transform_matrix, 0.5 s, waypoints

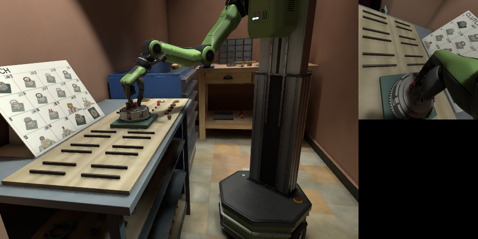R 708 -161 922, 0 0 -100, 100 -1 0, 5, tips 16 31 124, 16 57 125, 6 45 62, -11 43 56. Base. Camera 1108 610 1121, -59 -74 -31, -77 64 -5
matrix: 0.015 1.000 0.001 0.708 1.000 -0.015 -0.001 -0.161 -0.001 0.001 -1.000 0.922; gripper: 0.005; thumb: 0.016 0.031 0.124; index: 0.016 0.057 0.125; middle: 0.006 0.045 0.062; ring: -0.011 0.043 0.056
base: 0.000 0.000 0.000

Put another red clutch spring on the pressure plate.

matrix: 0.014 1.000 0.002 0.709 1.000 -0.014 0.001 -0.162 0.001 0.002 -1.000 0.922; gripper: 0.013; thumb: 0.015 0.025 0.124; index: 0.016 0.063 0.125; ring: -0.011 0.043 0.055
